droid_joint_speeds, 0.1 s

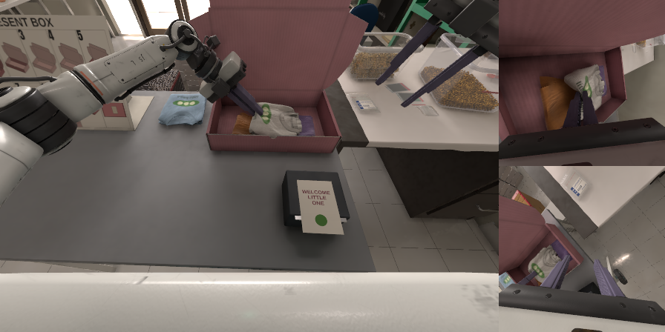R joints 100 60 -73 94 -82 101 -90, 496 -314 1003, 19 14 -97, -77 -59 -24, 60. L joints 80 20 -77 61 -70 67 30, 593 -25 867, 3 -67 -74, -8 -74 67, 6. Torso joints 263. Base. Head 0 55. Camera 142 0 1221, 57 0 -82, 0 -100 0

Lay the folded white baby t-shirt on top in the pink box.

[0.00, 0.00, 0.00, 0.00, 0.00, 0.00, 0.00, 0.53, -0.04, 0.02, 0.00, 0.00, 0.00, -0.02, -0.04, 0.96, 0.000, 0.000, 0.000, 0.00, 0.00, 0.00]
